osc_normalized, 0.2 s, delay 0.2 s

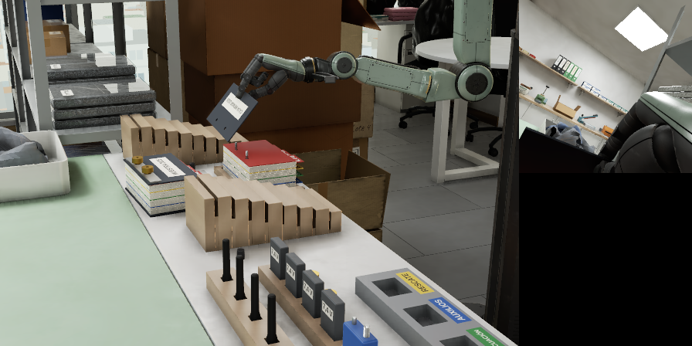R 612 171 201, 68 30 -67, 68 9 73, 0, tips 19 50 148, 22 64 150, 8 54 76, -13 52 67. Base. Camera 286 1945 583, 15 -94 -31, -99 -16 -1

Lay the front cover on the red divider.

[-0.098, 0.084, -0.074, 0.096, -0.182, 0.012, 1.00, 0.000, 0.000, 0.000, 0.000, 0.000, 0.000, 0.000, 0.000, 0.000, 0.000, 0.000, 0.000, 0.000, 0.000, 0.000]
